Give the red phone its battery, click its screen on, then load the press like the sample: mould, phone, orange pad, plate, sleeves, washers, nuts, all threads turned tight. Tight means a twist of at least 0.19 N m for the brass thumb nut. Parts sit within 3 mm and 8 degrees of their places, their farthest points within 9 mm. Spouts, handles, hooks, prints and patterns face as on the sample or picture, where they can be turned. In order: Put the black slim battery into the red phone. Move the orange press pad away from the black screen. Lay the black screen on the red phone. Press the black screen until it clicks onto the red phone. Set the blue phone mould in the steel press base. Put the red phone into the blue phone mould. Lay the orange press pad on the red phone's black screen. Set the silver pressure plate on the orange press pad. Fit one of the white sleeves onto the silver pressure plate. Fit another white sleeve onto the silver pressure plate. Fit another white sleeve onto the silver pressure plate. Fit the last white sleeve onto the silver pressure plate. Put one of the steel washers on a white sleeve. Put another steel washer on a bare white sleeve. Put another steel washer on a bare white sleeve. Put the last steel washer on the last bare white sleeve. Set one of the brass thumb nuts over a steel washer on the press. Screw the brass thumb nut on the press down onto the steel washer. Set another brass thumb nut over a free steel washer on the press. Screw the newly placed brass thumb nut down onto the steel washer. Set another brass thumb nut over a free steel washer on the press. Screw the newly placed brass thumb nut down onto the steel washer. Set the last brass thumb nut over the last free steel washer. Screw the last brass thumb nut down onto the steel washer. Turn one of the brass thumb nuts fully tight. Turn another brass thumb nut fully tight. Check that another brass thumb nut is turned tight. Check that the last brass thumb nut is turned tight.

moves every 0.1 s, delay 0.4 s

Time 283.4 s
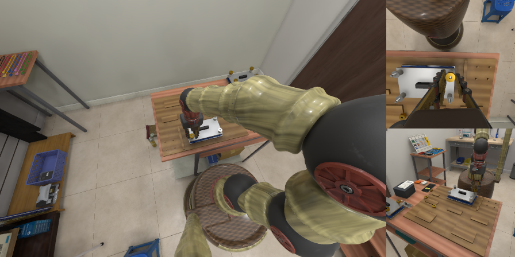C562 R498664328500600499405500468025e543532258

R502499499500556500500
R502499499500558500500
R501499499500559500500
R501499499500559500500
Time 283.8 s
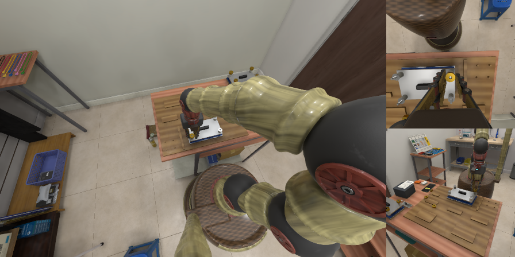C562 R498664328500600500402500480025e543532258

R501499499500559500500
R501499499500558500500
R501498499500558500500
R501498499500558500500
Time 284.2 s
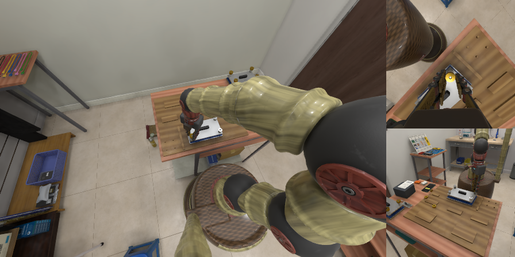C562 R498664328500600500418500557025e543532258

R501498499500558500500
R501498499500558500500
R501498499500558500500
R501498499500559500500
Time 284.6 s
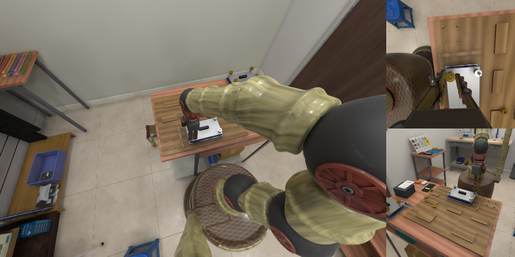C562 R498664328500600500477500597025e543532258

R500498499500559500500
R500498499500558500500
R500498499500558501500
R500498499500558500500
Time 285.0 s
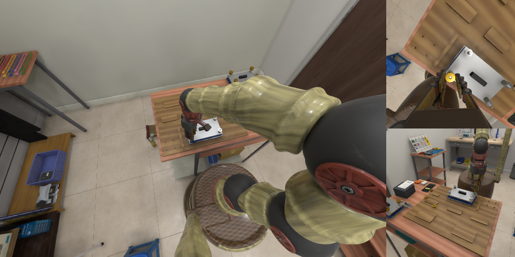C562 R498665328500600500565500576025e543531258

R500498499500558500500
R500498499501558500500
R500498500501558500500
R500498500500558500500
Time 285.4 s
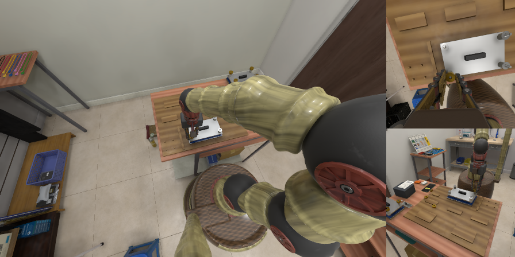C562 R498665328500600500600500502025e542531258

R500498500500558501500
R501498500500558501500
R501498500500559501500
R501498500501559500500
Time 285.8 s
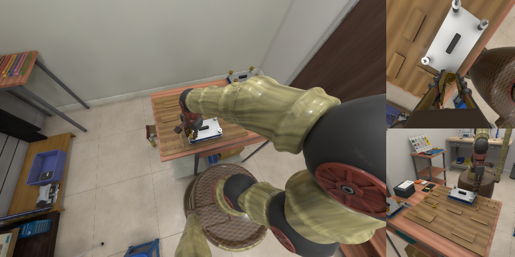C562 R498665328501600500569500428025e543531258

R501498500501558500500
R501498500501554500500
R501498500501535500500
R501498500501514500500
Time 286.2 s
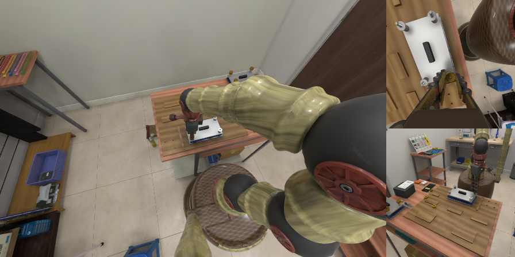C562 R498665328500600500492500400025e543531259

hold
hold
R501498500501500500512
hold
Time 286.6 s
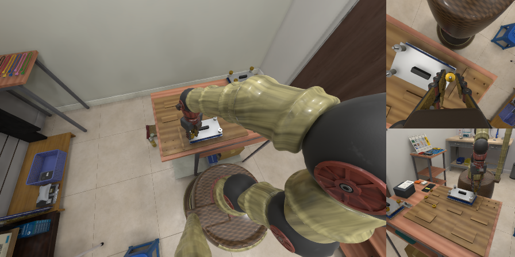C562 R498665328500600500429500429025e543531259

hold
hold
R502498499500499500500
hold
hold
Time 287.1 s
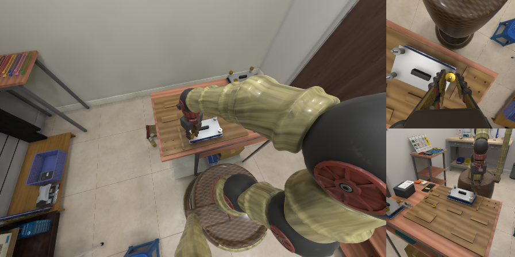C562 R498665328500600500427500431026e543531259

hold
R501493499
R502486500500500500507
R506484508500499500500
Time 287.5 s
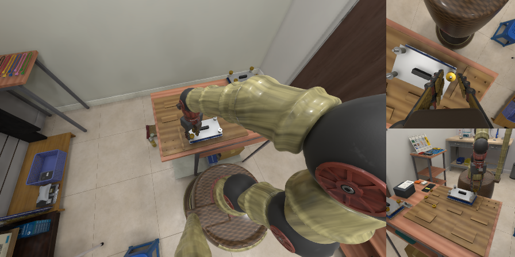C562 R498664328500600500428500431037e543531258

R510487517500498500500
R516493530500496500500
R522497540500494500500
R526500545500494500500
R527500547501494500500
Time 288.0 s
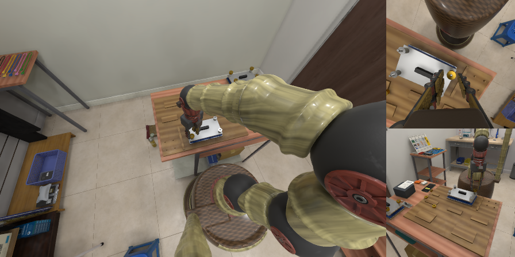C562 R499660329500600500428500430037e544531257

R527500547501493499500
R526500547501493499500
R526500547501493499500
R527500547502493500500
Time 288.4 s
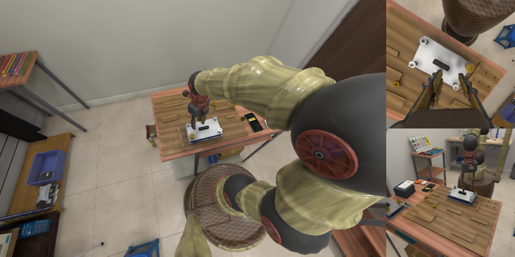C562 R506659344499600499433499426044e540531265

R527500547502493500500
R526500546501494499500
R525502546501494499500
R524506544501494499500
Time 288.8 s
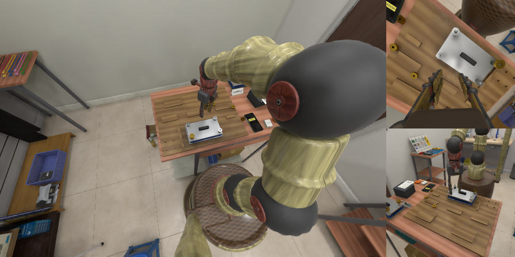C562 R517660364500600499441499419044e538533279

R520517535501495500500
R514525524501496500500
R507525511
R502517503
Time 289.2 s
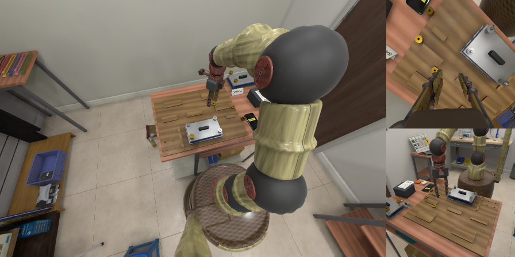C562 R527661383499600499448499414044e539537294

R500508499
R500502499
hold
hold
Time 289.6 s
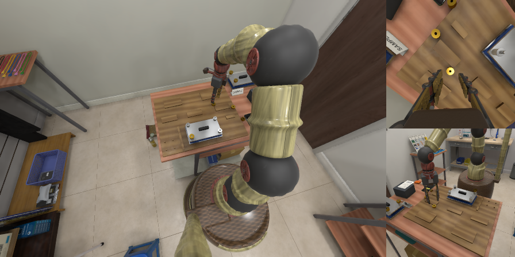C562 R533670394499600499453499412044e540543306

hold
hold
hold
hold
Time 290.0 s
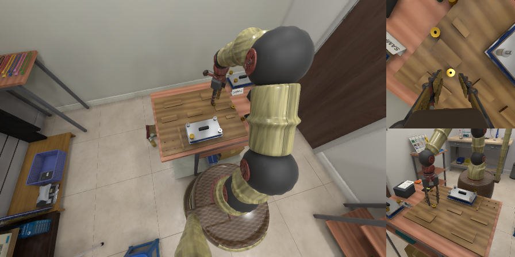C562 R533672394500600500453500412044e540544308

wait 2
R501502499
R501507498
R502514498
R502517498
R501515498
R500510499
R500504499
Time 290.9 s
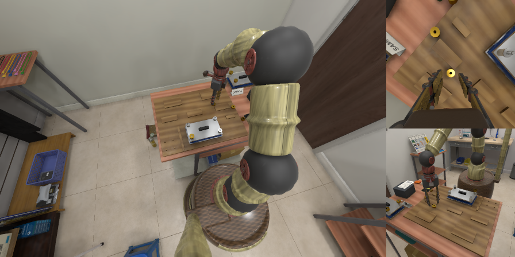C562 R533674394500600500453500412044e540544308

hold
hold
R501498499500500500476
hold
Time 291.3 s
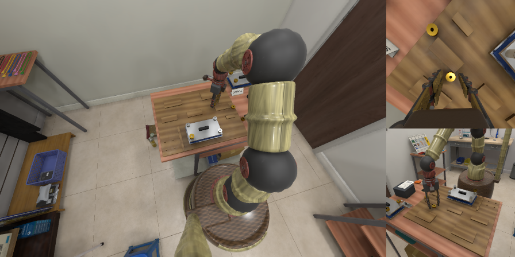C562 R533680394500600500453500412044e540546311

hold
hold
hold
hold
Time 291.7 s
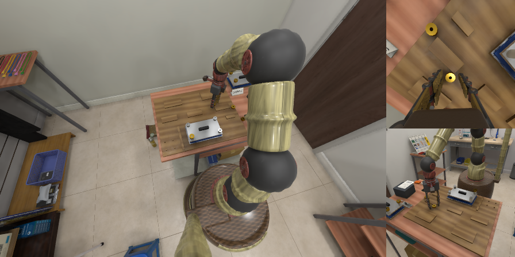C562 R533681394500600500453500412044e540547311

hold
hold
R500498499500500500492
hold
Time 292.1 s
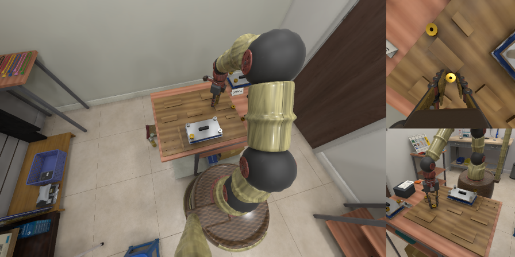C562 R533681394500600500453500412027e540547311

hold
hold
hold
hold
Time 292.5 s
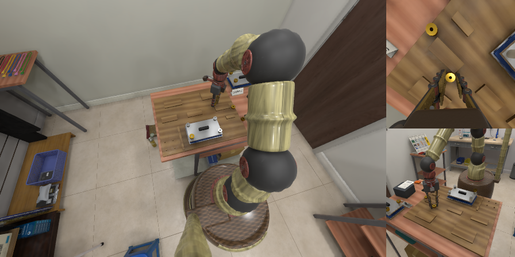C562 R533681394500600500453500412025e540547311

R501491500
R501481499
R501465498501497500500
R500454496500492500500
R500452493500479500500
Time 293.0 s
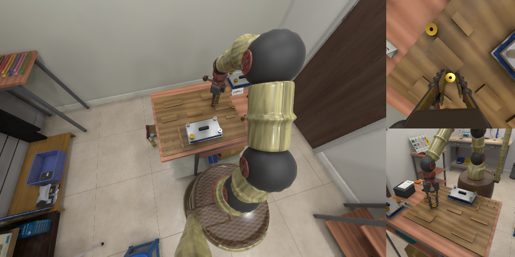C562 R533681394500600500453500412025e540547311

R499460490500466500500
R499476487500454500500
R500488486499448499500
R500497484499445499500
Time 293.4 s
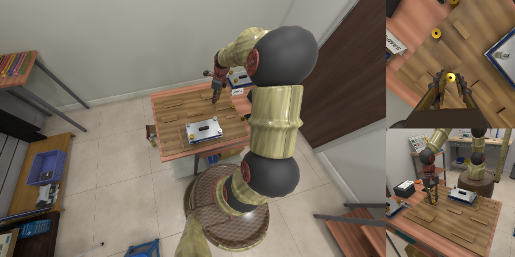C562 R533669393500600500458500409025e540542304

R500498484500445500500
R499498484500445500500
R500498484500445500500
R500499484499444500500
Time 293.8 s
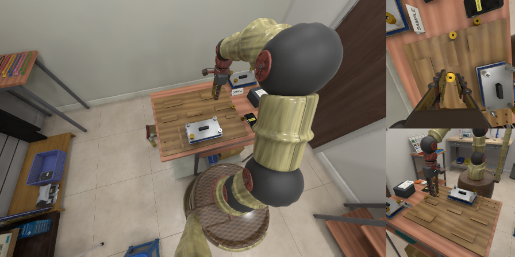C562 R533658389500600501517501401025e540538297

R500499484499444500500
R499498484499445500500
R499499484500445500500
R500498484500444500500
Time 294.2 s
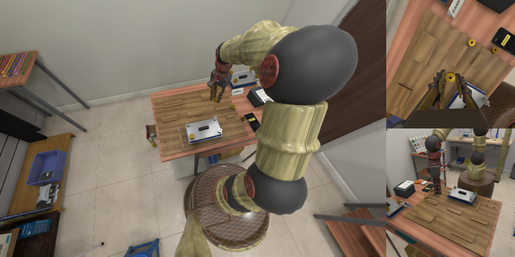C562 R533657383500600501582500443025e541536291

R500499483500444500500
R500498484500445500500
R499499484500445500500
R500498485500445500500
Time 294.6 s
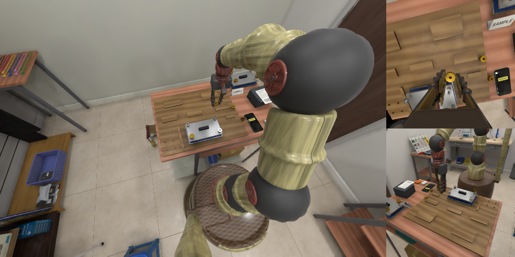C562 R532657376500600500598500519025e541534286

R500498484500444500500
R500498484500444500500
R500499484499445500500
R500499484499445500500
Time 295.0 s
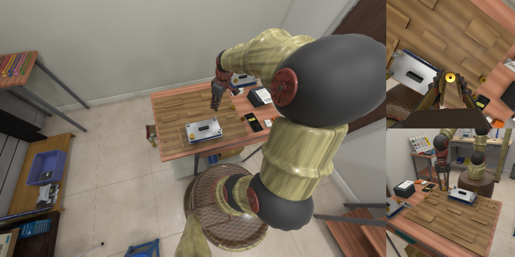C562 R532658370500600500555500583025e541533281

R500498484500444500500
R500498484500444500500
R500498484500446500500
R500499486500450500500
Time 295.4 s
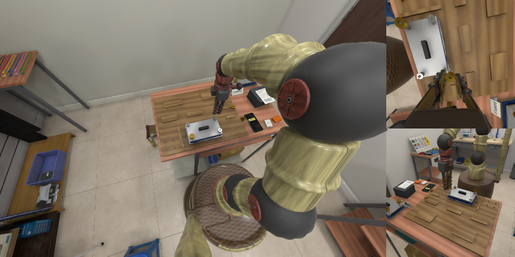C562 R531658364500600500479500598025e541532276

R500500488500457500500
R500503491500471500500
R500506495499484501500
R501505498
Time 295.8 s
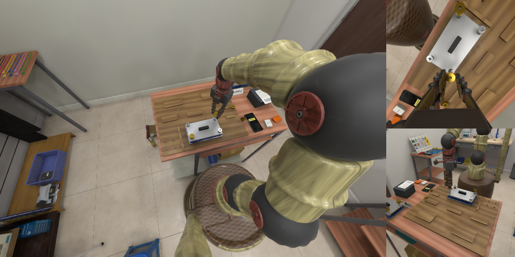C562 R531657357500600500416500554025e542531270

R501501499500498500500
hold
hold
hold
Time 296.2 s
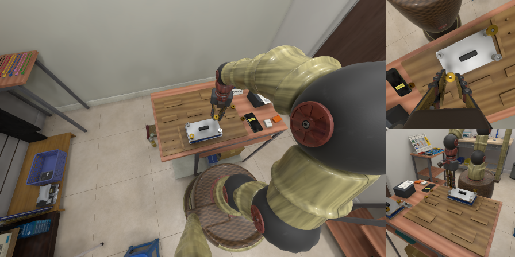C562 R531659354500600500401500511025e542531268

hold
hold
hold
hold
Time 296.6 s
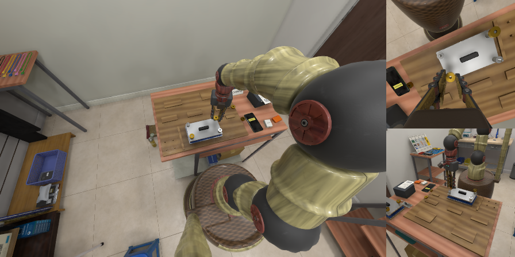C562 R531660354500600500400500509025e542531268

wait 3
R501499502501500500500
R501499505
R502499508501500500500
R502500510502500500500
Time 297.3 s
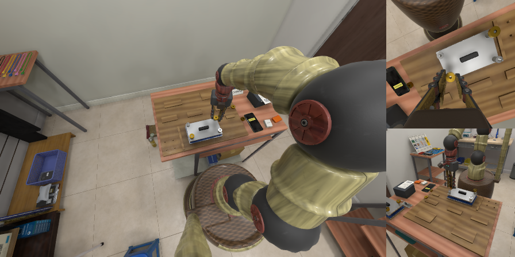C562 R531660354500600500400500510025e542531268

R502501508
R501501504
R501500501501500500500
R501501500
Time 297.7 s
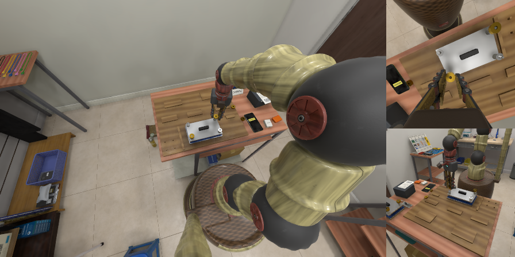C562 R531660356500600501400500510025e542532270

R501501499
R500502499
hold
hold
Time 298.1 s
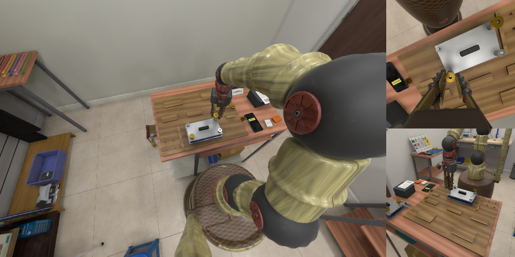C562 R531661358500600503400500510025e542532271

hold
R501499500499500500500
R501501500
R501502500498500501500
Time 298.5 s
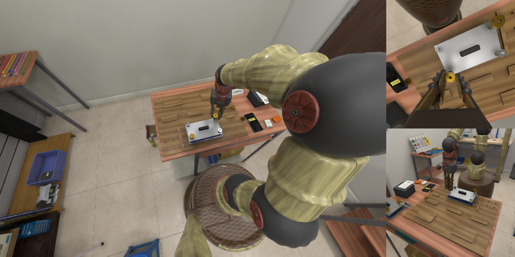C562 R531662358500600503400500510025e542532272

R501502499
R501501499499500500500
hold
hold
R501499499500523500500
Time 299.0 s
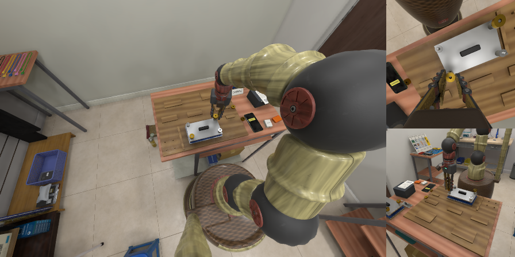C562 R531663359500600501400500509025e541533273

R501499499500547500500
R501499499500558500500
R501499499500558500500
R500499499500558500500
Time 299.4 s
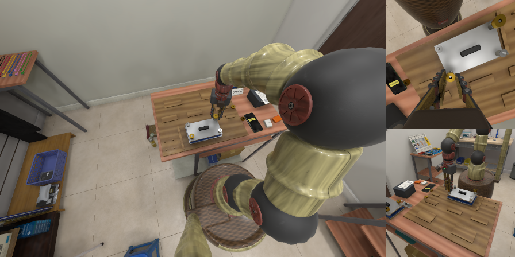C562 R531664359500600500400500509025e541533274

R500499499500558500500
R500499499500558500500
R500499499500558500500
R500499499500558501500
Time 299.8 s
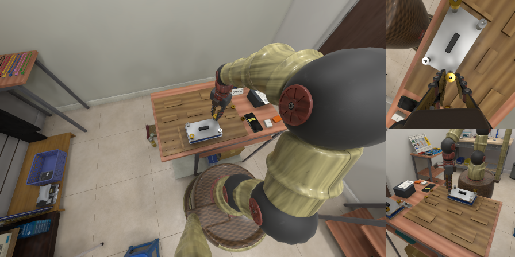C562 R531664359500600500433500574025e541533274

R500499499500558501500
R500499499500558501500
R500499499500558500500
R500499499500558500500
